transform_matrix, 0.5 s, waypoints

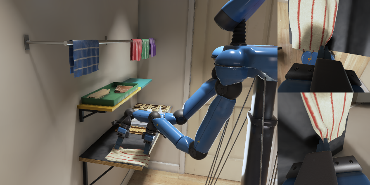R 676 -25 790, 25 41 -88, 2 90 43, 3. L 488 -17 791, 20 1 -98, -2 -100 -2, 3. Base. Camera 201 1339 1468, 24 -95 -22, -97 -25 2
right matrix: -0.968 0.019 0.248 0.676 0.124 0.902 0.413 -0.025 -0.216 0.431 -0.876 0.790; gripper: 0.003
left matrix: 0.980 -0.016 0.200 0.488 -0.020 -1.000 0.013 -0.017 0.199 -0.017 -0.980 0.791; gripper: 0.003
base: 0.000 0.000 0.000

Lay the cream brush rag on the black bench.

right matrix: -0.968 0.022 0.248 0.674 0.126 0.903 0.411 -0.039 -0.215 0.429 -0.877 0.789; gripper: 0.000
left matrix: 0.978 -0.018 0.208 0.485 -0.024 -0.999 0.029 -0.031 0.207 -0.033 -0.978 0.790; gripper: 0.004
